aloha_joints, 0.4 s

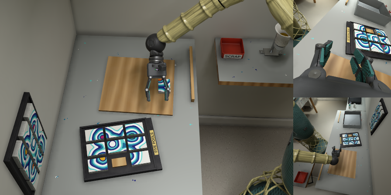R joints 124 15 26 88 20 -63 58, 752 3 93, -38 68 -62, 88 48 0, 64. Torso joints 547. Base. Camera 375 908 1384, 26 -55 -80, -90 -44 1
[2.165, 0.268, 0.458, 1.530, 0.344, -1.100, 1.010, 0.57, 0.547, 0.000, 0.000, 0.000]

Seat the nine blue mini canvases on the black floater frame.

[2.171, 0.370, 0.383, 1.501, 0.276, -1.159, 0.986, 0.57, 0.546, 0.000, 0.000, 0.000]
